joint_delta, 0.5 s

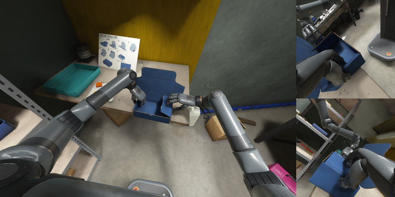R joints 19 29 -12 94 101 -70 -68, 548 -74 937, 7 61 -79, 9 78 62, 47, tips 17 15 124, 26 79 125, 6 78 124, -15 79 121. L joints 40 35 -34 85 77 -90 -67, 570 144 890, 3 15 -99, 27 95 15, 4, tips 17 -34 123, 24 -56 124, 6 -54 124, -13 -50 121. Torso joints 704. Base. Head 8 48. Camera 128 11 1457, 66 9 -74, 14 -99 0

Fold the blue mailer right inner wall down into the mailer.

R564542372544316517662501t500500500i500500499m500501500r500500500 L501499499500500500500496t502474489i499514494m500507496r500503499 B500500500
